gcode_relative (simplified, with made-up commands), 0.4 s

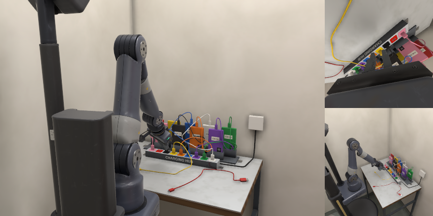R 479 -32 102, 61 -5 -79, 43 86 28, 21. Base. Camera -803 -391 590, 94 27 -22, 27 -96 -1

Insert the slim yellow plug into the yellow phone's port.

G91 G1 X-26.2 Y15.8 Z4.3 A17.5 B13.3 C-11.7 S20.8
